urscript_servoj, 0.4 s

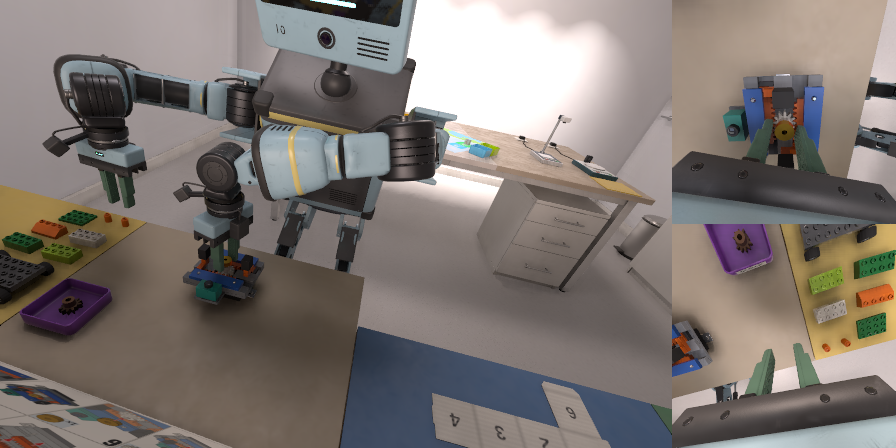R joints 132 77 -88 123 96 -96 51, 423 -370 141, 0 0 -100, -8 -100 0, 27. L joints 139 -9 -107 82 -73 73 161, 454 -121 79, 0 0 -100, -97 25 0, 31. Torso joints 270. Base. Camera 923 126 514, -85 -7 -52, -18 97 17
servoj([2.3065, 1.3434, -1.5431, 2.1441, 1.6698, -1.6747, 0.8828]) # right
rq_move(192) # right
servoj([2.4203, -0.1500, -1.8727, 1.4247, -1.2791, 1.2780, 2.8126]) # left
rq_move(183) # left
set_torso([0.270])
set_base([0.000, 0.000, 0.0000])

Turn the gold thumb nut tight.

servoj([2.4196, -0.1509, -1.8723, 1.4231, -1.2783, 1.2792, 2.8107]) # left
rq_move(255) # left
